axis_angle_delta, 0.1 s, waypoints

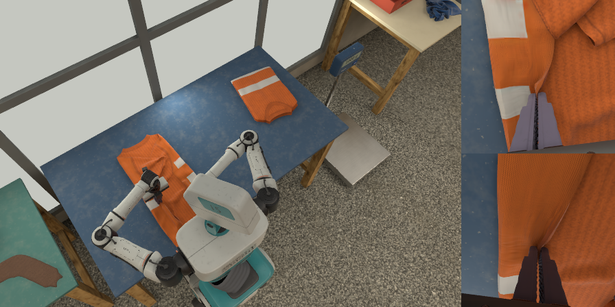R 364 -73 19, 31 0 -95, -1 100 0, 4. L 437 97 17, 0 0 -100, 1 -100 0, 3. Base. Camera -280 251 1684, 38 -32 -87, -60 -80 3

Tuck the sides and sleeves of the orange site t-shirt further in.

right position: 0.0 0.3 0.8; rotation: -0.83 -0.55 0.11 0.3; gripper: 0.7
left position: 0.0 -0.3 0.8; rotation: 0.21 -0.32 -0.93 0.6; gripper: 0.0
base: 0.0 0.0 0.0
